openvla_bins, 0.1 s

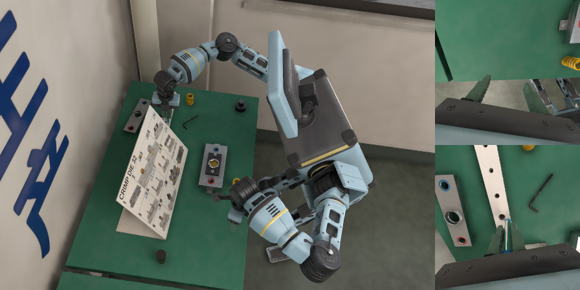R -222 -132 1718, -7 58 81, 99 11 1, 15. L 71 266 1399, -6 59 80, 39 -73 56, 70. Base. Camera 2260, 6 -58 -81

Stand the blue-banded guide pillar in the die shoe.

142 135 122 129 122 119 0 128 128 128 128 128 128 162 128 128 128
